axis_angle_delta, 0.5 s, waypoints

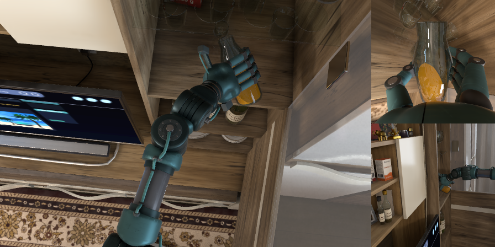R 728 361 106, 82 22 -52, 55 -52 65, 64, tips 0 -44 144, 35 34 146, 12 39 146, -12 39 147, -35 38 147. Camera 352 113 1052, 17 21 -96, 78 -62 0

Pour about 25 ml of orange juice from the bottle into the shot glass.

position: 2.7 -3.1 -2.2; rotation: -0.91 -0.34 -0.23 18.4; gripper: 5.0; thumb: 0.0 2.8 -0.5; index: 0.0 -1.5 -0.3; middle: 0.0 -1.4 -0.2; ring: 0.0 -1.4 -0.2; little: 0.0 -1.4 -0.2
